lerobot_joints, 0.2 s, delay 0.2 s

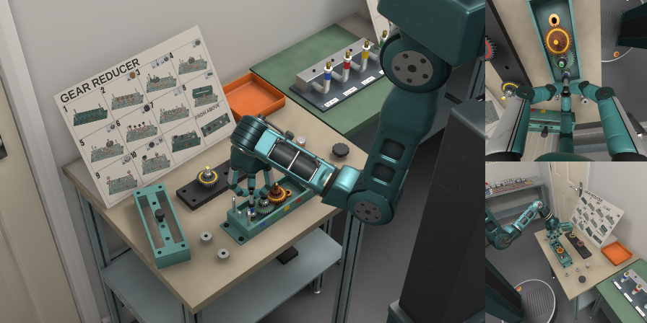R joints -32 -1 109 -36 -89 -120, 384 113 114, 0 0 -100, -83 56 0, 12, tips 0 -15 151, 12 7 151, -12 7 150. Torso joints 824. Base. Camera -499 666 1243, 61 -36 -71, -53 -85 -1
{"j1.pos": -31.8, "j2.pos": -1.1, "j3.pos": 109.4, "j4.pos": -35.9, "j5.pos": -89.1, "j6.pos": -119.9, "grip.pos": 8, "thumb_x.pos": 0.0, "thumb_y.pos": -15.0, "thumb_z.pos": 150.6, "index_x.pos": 12.3, "index_y.pos": 7.1, "index_z.pos": 150.5, "middle_x.pos": -12.3, "middle_y.pos": 7.1, "middle_z.pos": 150.3, "t1.pos": 823.7, "forward.pos": 0.0, "left.pos": 0.0, "turn_left.pos": 0.0}

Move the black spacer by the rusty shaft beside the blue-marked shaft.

{"j1.pos": -32.1, "j2.pos": -1.3, "j3.pos": 108.3, "j4.pos": -36.0, "j5.pos": -88.2, "j6.pos": -119.0, "grip.pos": 0, "thumb_x.pos": 0.0, "thumb_y.pos": -6.1, "thumb_z.pos": 146.0, "index_x.pos": 0.4, "index_y.pos": 0.2, "index_z.pos": 143.5, "middle_x.pos": -0.7, "middle_y.pos": 0.5, "middle_z.pos": 143.7, "t1.pos": 823.7, "forward.pos": 0.0, "left.pos": 0.0, "turn_left.pos": 0.0}
